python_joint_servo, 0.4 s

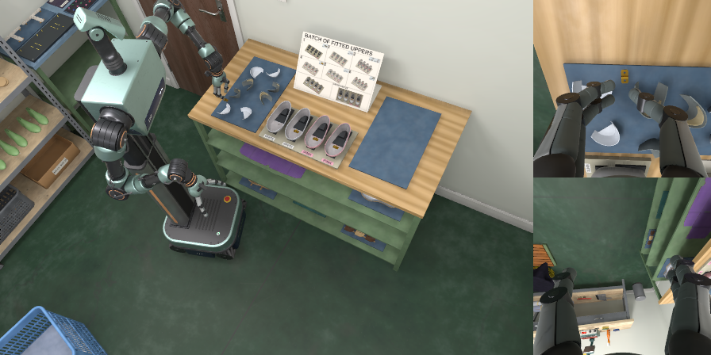R joints -21 9 140 7 -97 -67, 361 -253 201, 37 0 -93, 26 96 10, 126, tips 0 -75 146, 12 74 147, -12 74 147. L joints -53 72 120 46 -54 -74, 209 416 75, -2 -1 -100, 35 94 -1, 19, tips 0 18 145, 12 -18 146, -12 -18 146. Torso joints 910. Base. Camera 942 -940 1726, -21 46 -86, 97 19 -14
right.servo_j([-0.364, 0.161, 2.445, 0.116, -1.697, -1.167])
right.gripper.move(0.126)
right.move_thumb(0.000, -0.075, 0.146)
right.move_index(0.012, 0.074, 0.147)
right.move_middle(-0.012, 0.074, 0.147)
left.servo_j([-0.931, 1.254, 2.097, 0.806, -0.938, -1.296])
left.gripper.move(0.019)
left.move_thumb(0.000, 0.018, 0.145)
left.move_index(0.012, -0.018, 0.146)
left.move_middle(-0.012, -0.018, 0.146)
torso.move(0.910)
base.move(0.000, 0.000, 0.000)

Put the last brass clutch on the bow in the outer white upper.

left.servo_j([-1.005, 1.340, 2.094, 0.783, -0.837, -1.116])
